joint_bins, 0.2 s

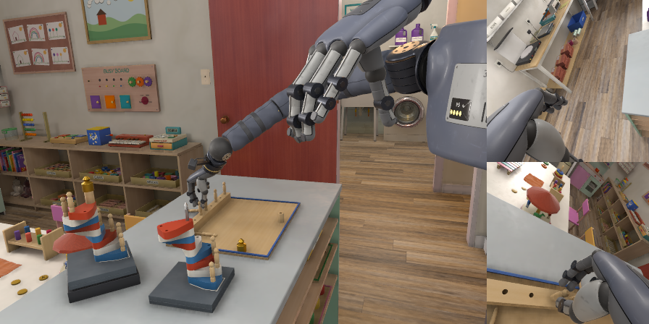R joints 65 67 -95 63 50 -47 83, 535 -644 80, -1 -1 -100, 50 -87 0, 15, tips 15 32 125, 24 62 126, 7 62 125, -10 40 66, -22 40 59. L joints 97 47 -67 114 72 -98 61, 520 178 465, 0 0 -100, -100 0 0, 96, tips 15 12 123, 21 -106 124, 4 -106 125, -13 -107 122, -28 -104 102. Torso joints 794. Base. Camera 760 546 541, -30 -92 -26, -95 32 -5

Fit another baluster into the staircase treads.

126 126 128 125 128 130 129 16 128 130 128 128 125 128 128 126 128 128 128 128 128 128 128 128 128 128 128 128 128 128 255 128 128 128 128 128 128 128 128 128 128 128 128 128 128 128 128 128 128 128
